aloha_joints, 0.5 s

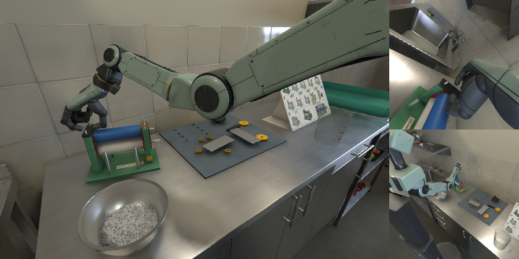R joints -3 51 54 27 -74 -52, 848 146 165, 13 -1 -99, 60 80 7, 16, tips 22 32 128, 23 81 130, 8 52 87, -13 48 77. Torso joints 750. Base. Camera 209 378 448, 55 -71 -45, -79 -61 -2
[-0.056, 0.894, 0.951, 0.480, -1.293, -0.904, 0.14, 0.022, 0.032, 0.128, 0.023, 0.081, 0.130, 0.008, 0.052, 0.087, -0.013, 0.048, 0.077, 0.750, 0.000, 0.000, 0.000]

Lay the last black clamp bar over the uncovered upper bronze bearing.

[-0.056, 0.900, 0.970, 0.477, -1.316, -0.892, 0.14, 0.022, 0.032, 0.128, 0.023, 0.080, 0.130, 0.007, 0.052, 0.089, -0.013, 0.048, 0.080, 0.750, 0.000, 0.000, 0.000]
